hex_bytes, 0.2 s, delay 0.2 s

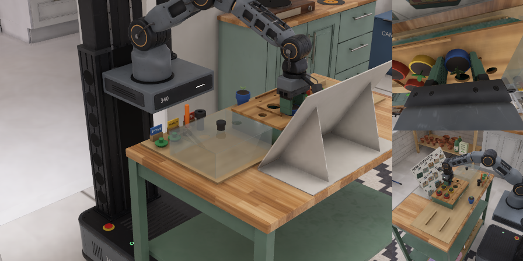R 286 737 1689, 0 100 0, -73 0 -69, 48. Camera 833, 0 43 90, 100 1 0

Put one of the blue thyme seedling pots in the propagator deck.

8008008008008008005BB
